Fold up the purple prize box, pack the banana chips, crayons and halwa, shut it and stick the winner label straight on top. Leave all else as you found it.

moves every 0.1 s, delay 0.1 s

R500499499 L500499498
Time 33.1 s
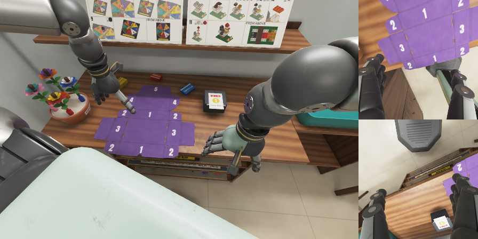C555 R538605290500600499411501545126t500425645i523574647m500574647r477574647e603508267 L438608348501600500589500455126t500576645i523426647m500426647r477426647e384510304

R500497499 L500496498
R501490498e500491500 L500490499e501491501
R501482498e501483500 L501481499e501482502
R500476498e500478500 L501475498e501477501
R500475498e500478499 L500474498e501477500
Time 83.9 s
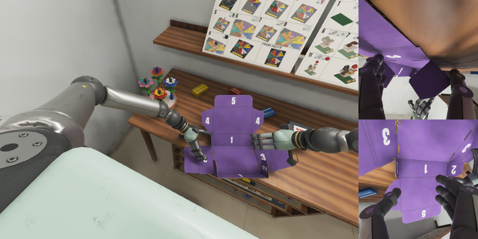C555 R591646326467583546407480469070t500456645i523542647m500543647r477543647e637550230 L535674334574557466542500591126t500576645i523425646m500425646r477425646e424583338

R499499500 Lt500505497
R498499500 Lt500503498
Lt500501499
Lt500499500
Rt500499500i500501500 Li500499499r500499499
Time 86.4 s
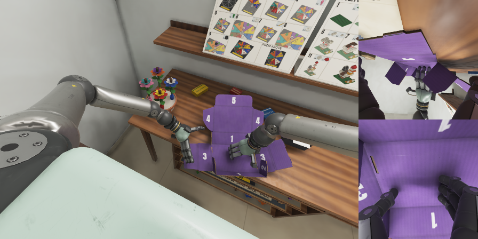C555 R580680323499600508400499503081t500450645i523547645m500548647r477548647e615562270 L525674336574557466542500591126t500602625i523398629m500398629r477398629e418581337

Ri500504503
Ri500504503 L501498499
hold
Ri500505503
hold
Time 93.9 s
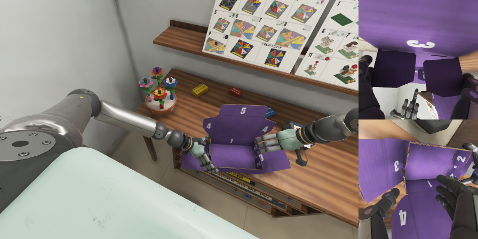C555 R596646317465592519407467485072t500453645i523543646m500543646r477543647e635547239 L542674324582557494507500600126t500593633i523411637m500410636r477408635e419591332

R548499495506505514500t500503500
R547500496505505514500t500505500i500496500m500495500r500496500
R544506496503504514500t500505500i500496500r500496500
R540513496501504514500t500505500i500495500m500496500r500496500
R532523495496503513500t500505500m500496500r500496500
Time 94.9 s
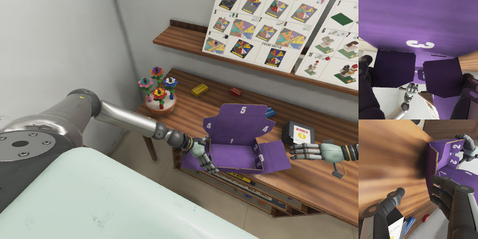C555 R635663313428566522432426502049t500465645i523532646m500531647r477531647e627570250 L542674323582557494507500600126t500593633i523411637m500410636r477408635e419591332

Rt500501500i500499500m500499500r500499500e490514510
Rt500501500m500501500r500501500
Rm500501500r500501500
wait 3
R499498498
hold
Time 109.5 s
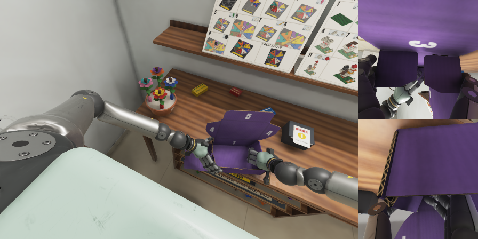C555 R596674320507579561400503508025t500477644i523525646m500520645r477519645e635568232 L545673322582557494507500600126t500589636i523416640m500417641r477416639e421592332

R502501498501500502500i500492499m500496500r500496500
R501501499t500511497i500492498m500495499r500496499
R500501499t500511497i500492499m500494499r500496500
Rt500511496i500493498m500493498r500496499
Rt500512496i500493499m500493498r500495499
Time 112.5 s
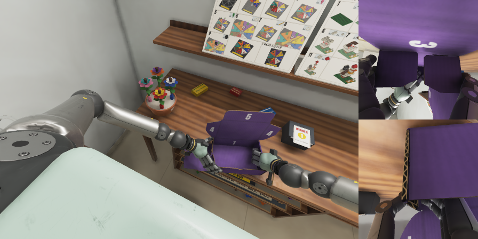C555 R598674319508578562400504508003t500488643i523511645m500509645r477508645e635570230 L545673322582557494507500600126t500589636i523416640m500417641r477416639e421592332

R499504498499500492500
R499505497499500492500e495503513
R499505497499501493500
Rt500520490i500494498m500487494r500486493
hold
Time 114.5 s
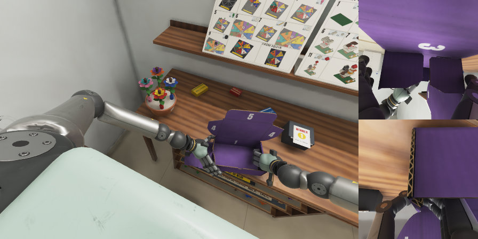C555 R599674318510578562401505509003t500488643i523512646m500509645r477507644e636569229 L545674322582557494507500600126t500598629i523405633m500403633r477404633e421593332

Lt500503497r500496497
Li500498498
Lm500499499
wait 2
Rt500519491i500494498r500484491 L498499499t500499501i500499500m500502501r500502501
L491495499500501500500i500501501m500501501r500501501
L482490500t500498502m500501501r500501501
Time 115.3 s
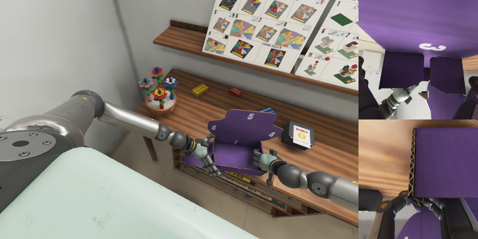C555 R599674318510578562401505509003t500488643i523512646m500509645r477507644e636569229 L545674322582557494507500600126t500602625i523400630m500399629r477399629e421593332

L476487500500501500500
L473486500t500501500i500498499m500499499r500499499
L472484501t500502499i500497498r500498499
L473485502t500502498r500498498e477481497
L483490501i500499499m500499499r500499499
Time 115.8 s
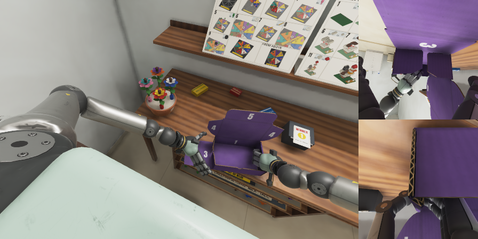C555 R599674318510578562401505509003t500488643i523512646m500509645r477507644e636569229 L533667322582558493508500600126t500602626i523399630m500399629r477399629e409585330

Li500499499
Rt500516493i500496498r500485492
Rt500518492i500494498r500484491
Rt500516493i500496498r500485492
Rt500517492i500495498r500485491
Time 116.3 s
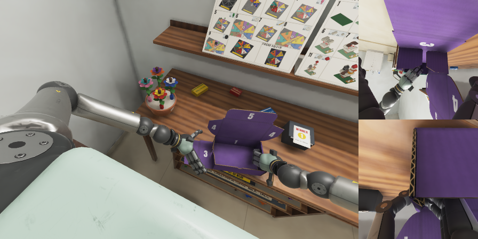C555 R599674318510578562401505509003t500488643i523512646m500509645r477507644e636569229 L528665323582557493508500600126t500602625i523398629m500399629r477398629e405582330

Rt500519491i500494498m500485492r500484491 L499500499
Rt500520491i500493498m500484492r500483491 L498500499
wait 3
Lt500499501i500501501m500500501r500501501
Lt500493507i500508506m500507505r500507506
Lt500484514i500518512m500517512r500517512
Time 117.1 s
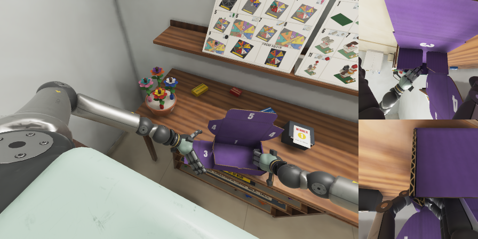C555 R599674318510578562401505509003t500488644i523512646m500509645r477507644e636569229 L528665323582557493508500600126t500602625i523398629m500398629r477399629e405582330

Lt500477518i500524515m500524515r500522514
Lt500478516i500521513m500521513r500522513
Lt500484510
hold
Lm500503501
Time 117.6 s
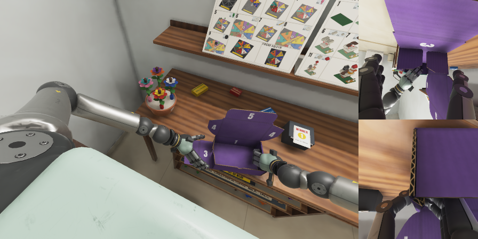C555 R599674318510578562401505509003t500488644i523512646m500509645r477507644e636569229 L528665323582557493508500600126t500579644i523424646m500424646r477424646e405582330

hold
L500497498496496500500t500498500i500502500m500502500r500501500
L501494497488488501500m500501500r500501500
L502492496482482502500t500499500i500501500
Rt500519491r500482490 L502492496480480503500t500496502i500502501m500502501r500502501
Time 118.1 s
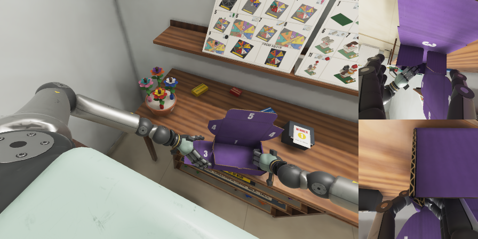C555 R599674318510578562401505509003t500488644i523512646m500509645r477507644e636569229 L528663322582558496496512599126t500574645i523427647m500427647r477427647e404582329

L503491496480480502500t500499500i500501500m500501500r500501500
L503491495480480502500t500497501
L502491496480481502500t500493502i500503501m500503501r500504501
L502491496480481502500t500499499i500501499m500501499r500501499
L502492496481481502500t500501500i500499500m500499500r500499500
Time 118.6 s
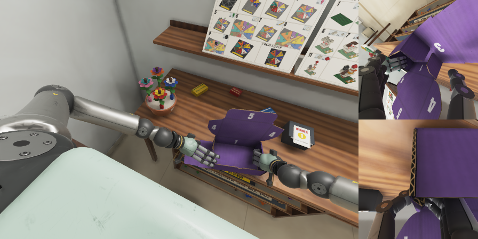C555 R599674318510578562401505509003t500488644i523512646m500509645r477507644e636569229 L530658321579562504458549576122t500569647i523430648m500430648r477430647e403584328

L503492496481480503500t500495502i500503501m500503501r500503501
L503491496480480503500t500500499i500501500m500501500r500502500e507499505
L503490497480481502500t500499500i500501500m500501500r500501500e507497506
L502491497480481502500t500493502i500503501m500503501r500503501e507498505
L502492497480480502500t500501498i500500499m500500499r500500499e508499505
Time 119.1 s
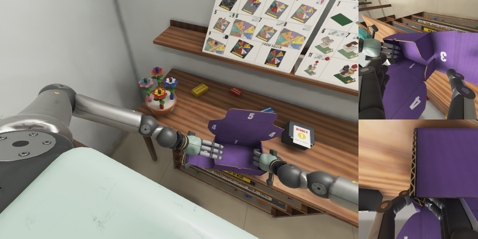C555 R599674319510578562401505509003t500488644i523512646m500509645r477507644e636569229 L531655319574567507436567538120t500569646i523431648m500431647r477431647e405584329

L503492496481480502500t500499498i500502499m500503499r500503499
L504492497481481502500
L504492497480480502500i500503499m500502499r500502499
L504493498479480502500t500495501i500502500m500502500r500502500
L505493498480480503500t500501500i500501500m500501500r500501500
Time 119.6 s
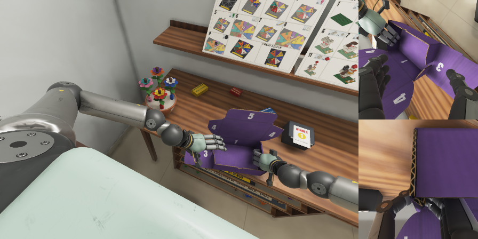C555 R599674318510578562401505509003t500488644i523512646m500509645r477507644e636569229 L533651318568573508429569486115t500567645i523434647m500435647r477435647e410584332

L504494498480480503500t500499500i500501500m500501500r500501500
Rm500483491 L506493498481482502500t500495501i500504501m500504501r500504501
L507493498484485503500t500500499i500501500m500501500r500501500
L512493498492493504500t500497500i500503500m500504500r500504500e527494513
L520492499502504506500t500500499i500500499m500500499r500500499
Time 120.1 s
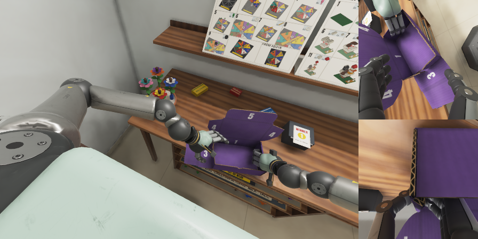C555 R599674318510578562401505509003t500488644i523512646m500509645r477507644e636569229 L537648317562578503437553443109t500564646i523437647m500437647r477438647e418583336

L527494500508512507500t500491502i500504501m500504501r500504501
L531496501510514507500t500499500i500501500m500501500r500501500
L531498502510514507500t500497500i500504500m500505500r500505500
L531498503510514507500m500503499
Rt500513495i500496499m500486493r500484491 L531499503510514507500t500495499i500506500m500504500r500504500
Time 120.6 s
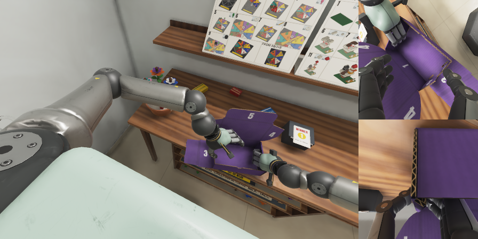C555 R599674318510578562401505509003t500488644i523512646m500509645r477507644e635569229 L552646318553585503420551467101t500560646i523441647m500442647r477442647e442579343

Ri500497499r500486492 L531500503510514507500t500498499i500504500m500504500r500504500
Rt500515493i500495498m500485492r500484491 L530502504510514506500t500495499i500504500m500505500r500504500
Rt500519491i500493497m500484491r500483490 L529504505509514505500t500498500i500504500r500504500
Rt500520490m500483491 L528508507507513504500t500495500i500504500m500505500r500504500e536491494
Ri500492497m500482491r500482490 L529513509505512504500t500493500i500504500m500505500r500505500
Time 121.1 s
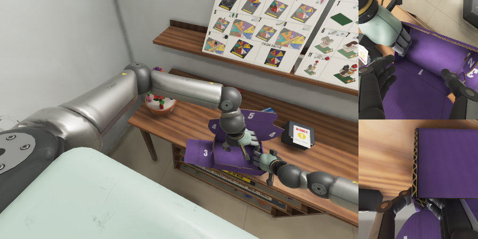C555 R599674318510578562401505509003t500488644i523512646m500509645r477506644e635569229 L570648321543590506410543501090t500555645i523447647m500448647r477448647e470573342

Rt500515494i500496499m500485493r500485492 L529516510503512503500t500490500i500504500m500505500
L528518510503512503500i500504500m500505500r500505500
Rt500518493i500494498m500484492r500483491 L528518512503512503500t500492500i500507500m500505500r500505500
Rt500521490i500492497m500483491r500482490 L528518512503512502500i500504500m500505500r500505500
L521513508503509501500t500501500i500504500m500505500r500505500
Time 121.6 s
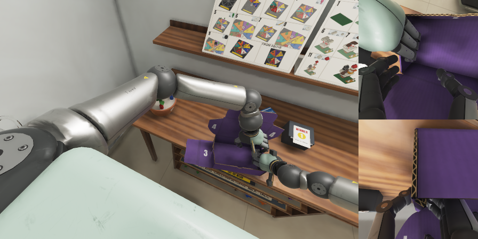C555 R599674318510578562401505509003t500488644i523512646m500509645r477506644e635569229 L585658326538592502410537522073t500545645i523453647m500455647r477454647e484573336

L509505503t500501500i500504500r500504500
Lt500499500i500504500
Lt500497500
Lt500496500m500502500r500502500
Lt500499500m500501500r500501500
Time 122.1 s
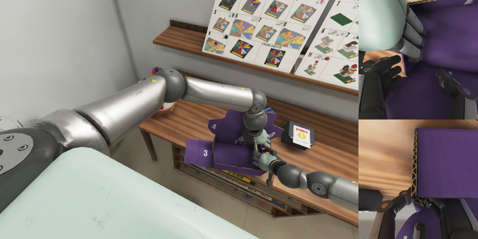C555 R599674318510578562401505509003t500488644i523512646m500509645r477506644e635569229 L589660328538593502411536528068t500544645i523458647m500458647r477458647e491573333

L499500499t500498500i500501500m500501500r500501500
L502505499500501500500m500501500r500501500
L504511499500502500500
L502513499500502500500t500493500i500504500m500504500r500504500
L499513499t500499500i500501500m500501500r500501500
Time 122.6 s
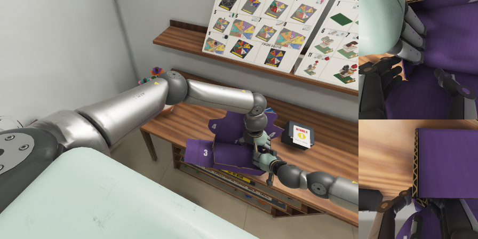C555 R599674318510578562401505509003t500488644i523512646m500509645r477506644e635569229 L591664328538593501411536529065t500542645i523459647m500460647r477460647e492574332

L498512499t500498500i500501500m500501500r500501500
Rt500518492i500494498r500483491 L496514500i500504500m500501500r500501500
Rt500519491i500493497r500483490 L495512500i500507500
Rt500520490m500482490r500482490 L494510500i500510500
Ri500492497 Li500512501m500506501
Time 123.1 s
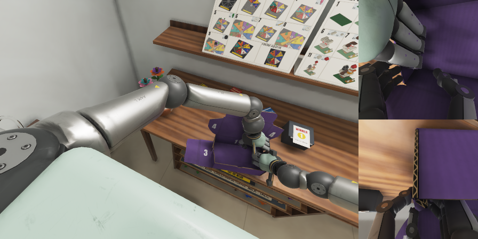C555 R599674319510578562401505509003t500488644i523512646m500509645r477506644e635569230 L592667328540592500412539529064t500540645i523454646m500458646r477461647e492577331

Li500513501
L494510500i500514501m500507501
L494512500i500516500m500508500r500502500
L493515501i500517500m500509500
L492517501i500518500
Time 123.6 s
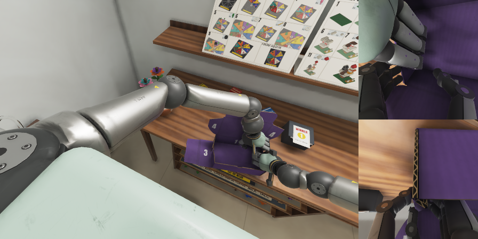C555 R599674319510578562401505509003t500488644i523511646m500508645r477506644e635569230 L592667328541591500413539529064t500540645i523455646m500458647r477461647e492578331

L490517501i500519500m500510500r500503500
Li500519499m500511500
Li500520499m500511499r500505500
Li500521499m500512499
Li500522498m500513498r500505499
R499499500500500500500 Li500523498r500505499
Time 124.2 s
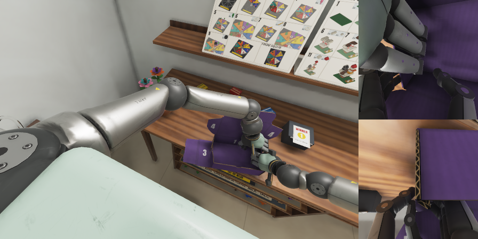C555 R598674319508578563400504508003t500488644i523512646m500509645r477506644e635569230 L592669328541591499413539529063t500540645i523457647m500459647r477461647e492579330

Li500523497m500513498r500505499
Li500523498m500512499r500504500
hold
Rt500517492i500493497m500484492r500484491 Li500522498
R504499499t500507497i500497499m500493497r500493497
R505498499500501498500t500499500i500501500m500500501r500500501
R506498499m500501500r500501500 Li500522498r500501500
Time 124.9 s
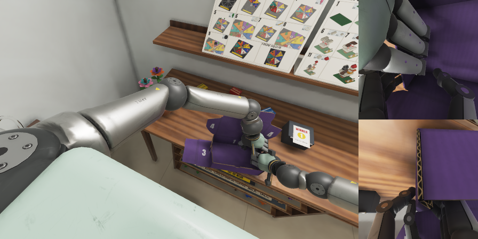C555 R597674319508577563400504507005t500488644i523513647m500511646r477508645e635569230 L592670327540592499412539529059t500540645i523461646m500463646r477464646e492579330

Rt500499500
Rt500499499i500499499m500498498r500498498 Lm500509499
Rt500498500i500499499m500498498r500498498 Lm500508499r500499500
Rt500497500 Lm500507499r500498500
Ri500497498m500496498 Li500519497m500506499
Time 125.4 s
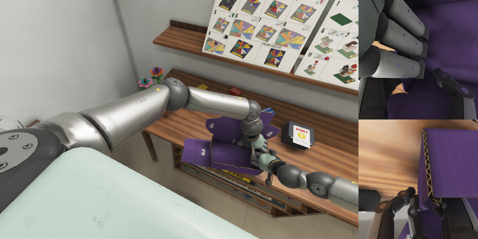C555 R597674319508577563400504508014t500485644i523519648m500517646r477514646e635569229 L592671327539592500412538529057t500540645i523464647m500465646r477464646e493579330

R503500499t500499500i500495498r500495498 Li500518496m500505499r500498500
Rm500493497r500494497 Li500517496
R503500499i500494498r500493497 Lm500504499
R503500499i500493498m500492497r500492497 Li500515497m500503500
R503500499i500493498m500492497r500492497 Li500515497m500502500
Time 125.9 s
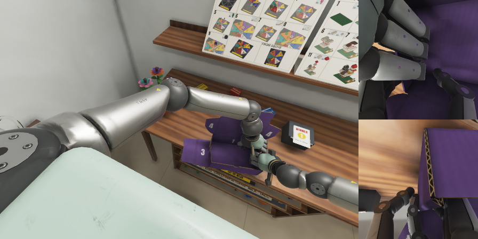C555 R597674319508577563400504508015t500483644i523519647m500516646r477514645e635569230 L591671327539592500412537529056t500540645i523465647m500466646r477462646e493579329

Ri500492498m500491497r500492497 Li500514497m500501500
Rr500492497 Lm500501500
Rm500491497r500492497 Li500514497m500501500
Ri500493498r500491497 Li500514497m500501500
L493505501i500514497m500501500
Ri500493498m500491497r500491497 L493508501i500514497m500500501
Rr500492496 L492510501i500514498m500500501
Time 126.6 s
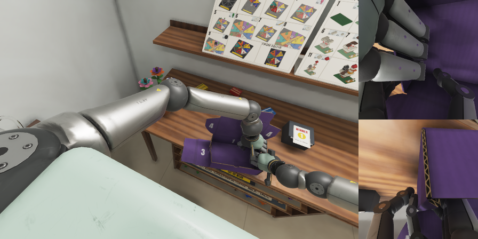C555 R597674319508577563400504507013t500483644i523517647m500514645r477511645e635570230 L591671327539592500412537529058t500540645i523463646m500464646r477462646e493579329

Rt500502499m500491496r500492496 L492510501m500501500
Ri500493497r500492496 L493508501i500515498m500501499
hold
Rt500504499 Li500516498
Rt500505498i500493498m500492497
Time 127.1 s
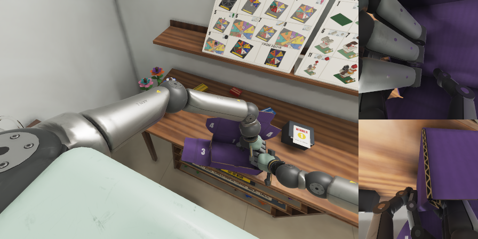C555 R597674319508578563400504507014t500481645i523516646m500513645r477510644e635570230 L591673327539592500412538529061t500540645i523461646m500461647r477462646e493581329

Rt500503499i500497499m500498500r500500501 Li500517498
Rt500505499i500500501m500502501r500504502 Lm500503500
R505498498t500505500i500501500m500503501r500505502
Rt500505500m500502501
R503500499t500505500 Li500518499
Rt500506500i500497499m500499500r500501500
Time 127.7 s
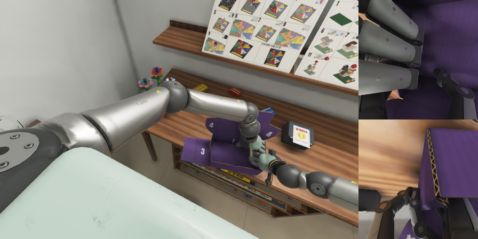C555 R598674319508577563400504508017t500485646i523522648m500519647r477517646e635569229 L591674327539592500412537529060t500540645i523462646m500462647r477462646e492581329

Rt500506499i500497499
Rt500507499i500497499 L494503502
Rt500507499i500497499m500498499 Li500516498
Rt500507499i500497499
Rt500507497i500494498m500495498r500497499
Rt500515492i500489497m500490497r500492498
Rt500524486i500484495m500485495r500487496 Li500515498
Rt500528483i500481494m500482494r500484494
Li500514497m500500499
Rt500526484 Lm500499500
hold
